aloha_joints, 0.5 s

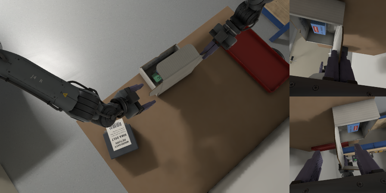R joints 79 46 -109 73 -26 41 48, 579 -193 176, 8 79 -61, -100 10 0, 70. L joints 65 25 -73 46 -64 30 15, 606 100 164, -2 -78 -62, 100 -3 1, 6. Torso joints 571. Base. Camera 720 -323 939, -18 16 -97, 65 76 0
[1.129, 0.432, -1.282, 0.809, -1.124, 0.525, 0.266, 0.07, 1.372, 0.803, -1.908, 1.276, -0.446, 0.712, 0.837, 0.74, 0.571, 0.000, 0.000, 0.000]

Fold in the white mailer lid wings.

[1.130, 0.431, -1.281, 0.805, -1.126, 0.532, 0.265, 0.00, 1.334, 0.727, -1.930, 1.242, -0.370, 0.671, 0.861, 0.74, 0.571, 0.000, 0.000, 0.000]
